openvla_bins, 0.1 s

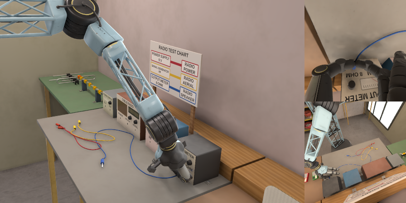R 100 276 1130, 26 71 65, -57 -43 70, 0, tips 0 -14 158, 30 115 165, 0 9 161, -30 116 163. Camera 680, 3 -94 -34

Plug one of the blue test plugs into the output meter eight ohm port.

130 127 129 128 128 128 0 128 128 128 128 127 129 128 128 128 128 126 129
